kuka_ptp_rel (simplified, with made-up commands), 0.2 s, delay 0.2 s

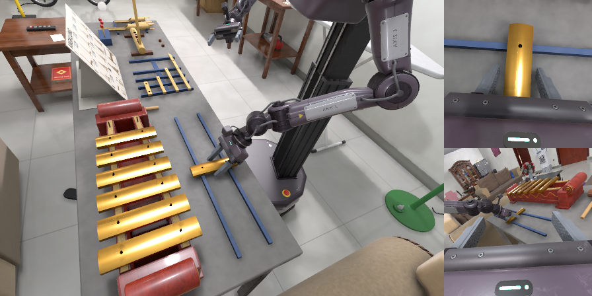R joints -27 67 -24 111 -10 44 -133, 334 -144 951, 34 94 -7, 88 -34 -33, 110. L joints -28 28 -12 96 10 -33 -142, 389 337 723, 59 18 -79, 29 -96 0, 59. Torso joints 811. Base. Camera 485 819 1345, -15 -66 -73, -99 10 11

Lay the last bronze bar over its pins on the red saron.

L: PTP_REL {A1 0.23, A2 -0.09, A3 -0.16, A4 -0.22, A5 0.07, A6 -0.04, A7 -0.08}
L: GRIP(19.4)
